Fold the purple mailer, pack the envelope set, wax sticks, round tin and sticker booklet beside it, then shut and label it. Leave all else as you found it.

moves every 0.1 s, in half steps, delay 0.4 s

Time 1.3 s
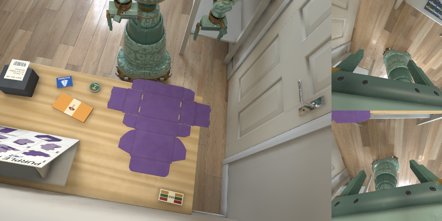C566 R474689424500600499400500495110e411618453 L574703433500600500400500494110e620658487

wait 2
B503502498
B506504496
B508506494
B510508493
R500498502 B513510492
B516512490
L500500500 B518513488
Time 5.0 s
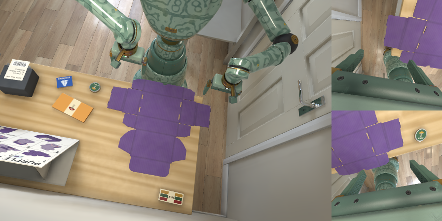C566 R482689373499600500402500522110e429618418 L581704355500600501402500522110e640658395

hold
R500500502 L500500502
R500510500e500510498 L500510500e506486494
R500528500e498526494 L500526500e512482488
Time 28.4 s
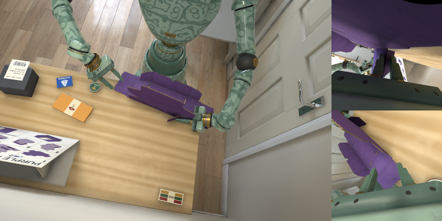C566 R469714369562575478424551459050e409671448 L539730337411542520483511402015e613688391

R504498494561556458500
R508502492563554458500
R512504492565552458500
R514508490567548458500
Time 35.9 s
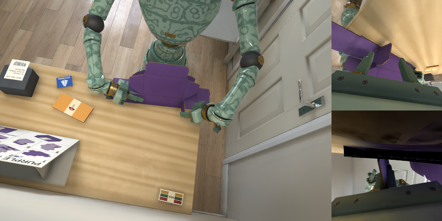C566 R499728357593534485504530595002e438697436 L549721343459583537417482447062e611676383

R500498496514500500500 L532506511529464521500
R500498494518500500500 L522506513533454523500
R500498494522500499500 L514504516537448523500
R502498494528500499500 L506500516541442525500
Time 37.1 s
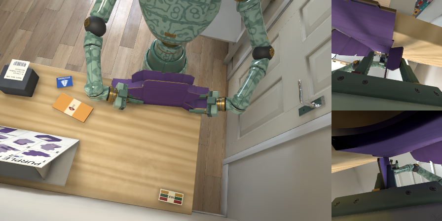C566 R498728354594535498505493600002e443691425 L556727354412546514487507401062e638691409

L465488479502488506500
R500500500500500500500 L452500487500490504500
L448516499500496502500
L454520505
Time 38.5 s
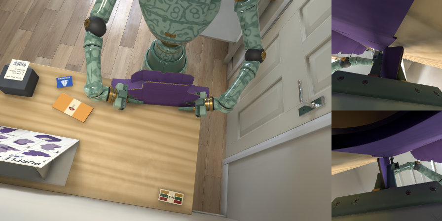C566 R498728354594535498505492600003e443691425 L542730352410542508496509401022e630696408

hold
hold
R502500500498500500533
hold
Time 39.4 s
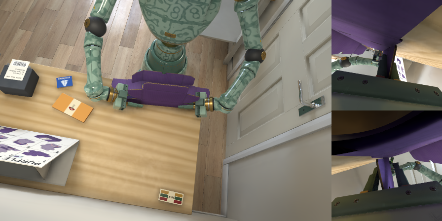C566 R498728354594535498505493600035e443691425 L542730352410542508496510401002e630696408

R414466502482494504500
R416464508462486511500
R418460512438478518500 L500500502
R433466522425470522500 L500500500
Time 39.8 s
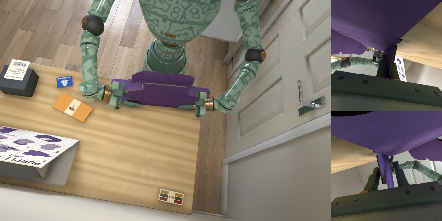C566 R491725354594535497505494600035e440690426 L542730352410542508496510401002e630696408

R459478533421464526500 L500500496
R477484541419462528500 L498500488500502500500
R485488542419460528500 L497500480498504500500
R489490542421456530500 L495500474498506500500
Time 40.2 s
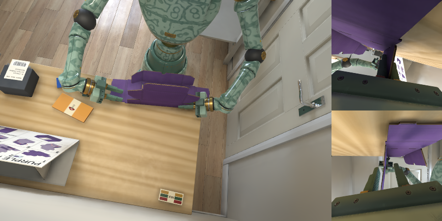C566 R473717356590543495491528596035e432686430 L542730352410542508496510401002e630696408

R495494542423454530500 L495498470500506500500
R503498544427452530500 L495498466500506500500
R511504544431448534500 L495498466498506500500
R519508541433444536500 L495500468498506500500
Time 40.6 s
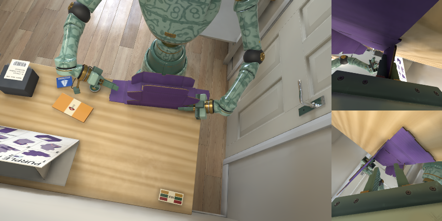C566 R468714365581558490457571556035e424688441 L541730349410542510493510401002e628696406

R523512541435442536500 L495500472498504500500
R525514541437440538500e515528534 L497500478498504498500
R527514539437438540500 L498500486
R531516531439438540500 L500500492
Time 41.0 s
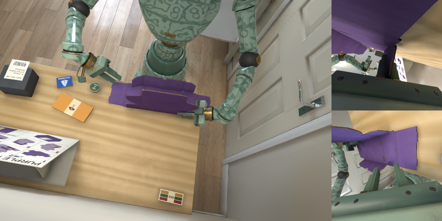C566 R469714374570570484429570492035e421692452 L540729342410542515488510401002e621694399

R531522523445436542500
R530526517449434543500e530528509
R532526511451432543500e534528505 L500504500500500500500
R526522505463448535500e526520503
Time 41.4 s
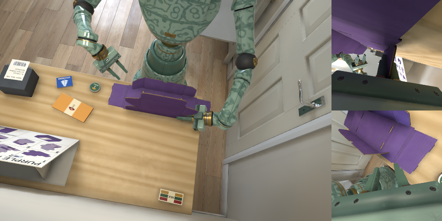C566 R475717382557579477432530433035e424698460 L540730338411542517485510402002e615691394

R512510502482474516500e512510502 L500504500
R502502502496494504500
hold
R500500500
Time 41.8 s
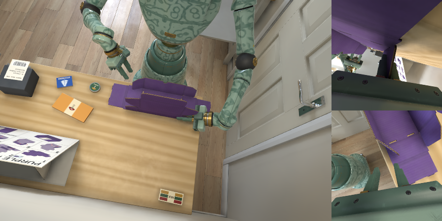C566 R481723386544585470471482406035e430704463 L540730338411542518485510402002e614691394

R504506496502500500464
R512516490500498500500
R516522486500496500500
R518524486
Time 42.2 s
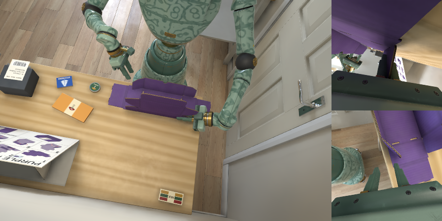C566 R482723386541586469478477405035e431705463 L540730338411542518485510402002e614691394

R513516482500498500500
R503504472
R499494464
R505490462502500498500
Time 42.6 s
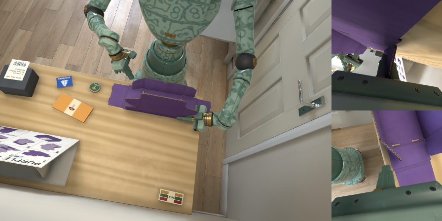C566 R484727383542586470480477405000e434707462 L540730338411542518485510402002e614691394

R515488460506498498500
R525488459508498500500e524492443
R537490463508498500500e533492445
R549490473510498498500e533490447
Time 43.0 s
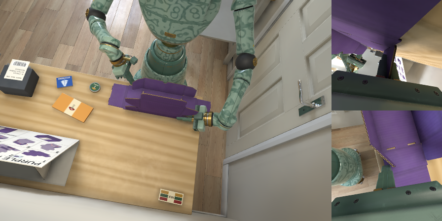C566 R486728377542586471480477405000e436707457 L540730338411542518485510402002e614691394

R554492483510498498500e531492457
R554498495
R548500507
R536502515
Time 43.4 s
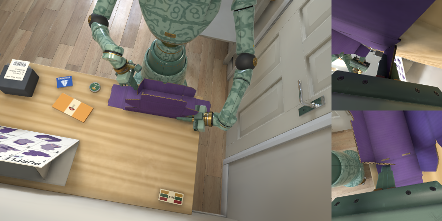C566 R491726370543587476481483403000e441705445 L540730338411542517486510402002e614691394

R524502513
hold
R490498496
R462496485
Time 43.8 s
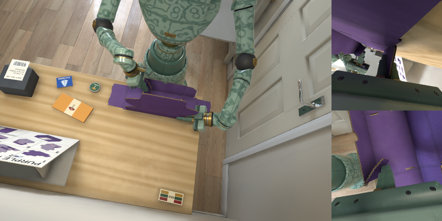C566 R503725368544588480482487402000e447704439 L540730338411542518485510402002e614691394

R440498490
R430500510e463496525
R422496510e459494527
R416490488e460482509
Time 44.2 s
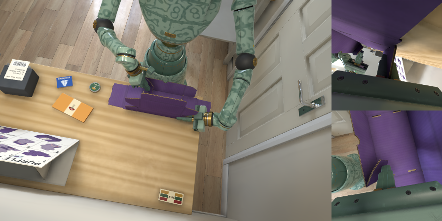C566 R503725369544587480482487403000e448705439 L540730338411542518485510402002e614691394

R431488478e472480495
R466492487
hold
hold
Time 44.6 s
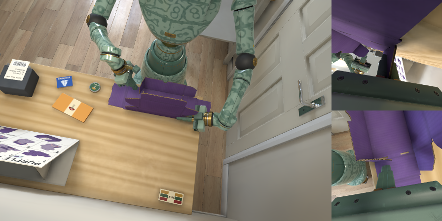C566 R487725369544587480482487403000e440703443 L540730338411542517485510402002e614691394

hold
R487504458504498482500
R472508419507494464500
R468508411507494460500
R472508421505496464500
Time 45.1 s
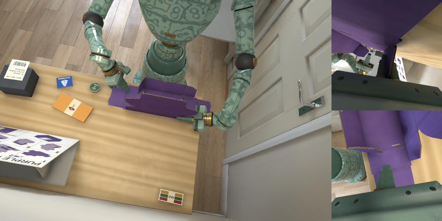C566 R480723366544588480482487402000e436700442 L540730338411542518485510402002e614691394

R498508434503498472500
R545510451502498482500
R561508480498502492500
R543502523488506502500
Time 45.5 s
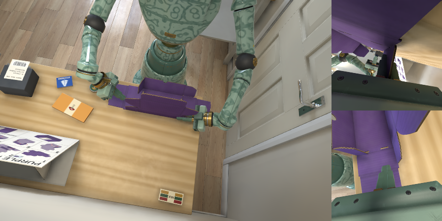C566 R475725353562578486484495401000e440696432 L540730338411542518485510402002e614691394

R537500549480510511500e492576586
R549500553479510523500
R563502540479510533500
R573504522479512539500
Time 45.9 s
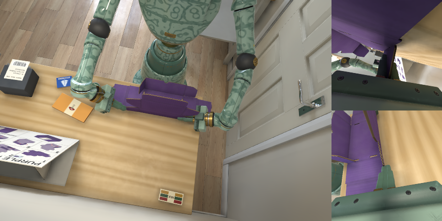C566 R479726343572568488484499401000e447690422 L541730337411542517485510402002e615691394

R570500504479514541500
R565500480477514541500e556516490
R553502469479512537500
R531500479487508520500
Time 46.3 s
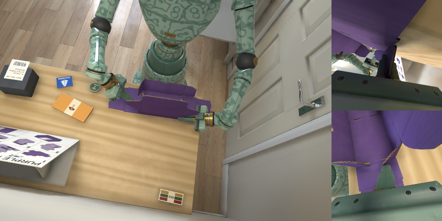C566 R487726353559576473479482404000e446703438 L541730337411542516487510401003e615691394

R502498498498500502500
R473498523511492480500
R451498533519488465500
R439498522521488459500
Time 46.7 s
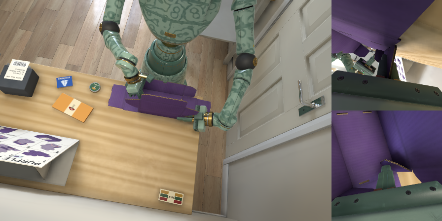C566 R501726350532583455478460411000e456707437 L540730337411542517485510402002e614691394

R434496510519488461500
R430490514513492474500
R439488520506496488500
R464492513502498496500e482498510
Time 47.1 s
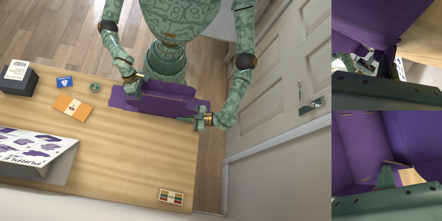C566 R497726354542582461478467408000e451706439 L540730337411542517486510402002e614691394

hold
hold
hold
R490500508483492524500
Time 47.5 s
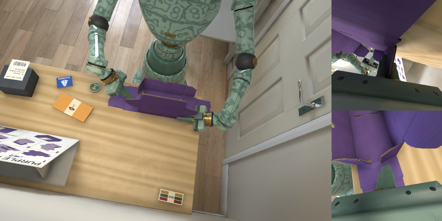C566 R483724357560575472478481404000e441703442 L540730337411542517486510402002e614691394

R480500517465482551500
R477498519460478559500
R477498519460480561500
R476498517462480561500e495514540
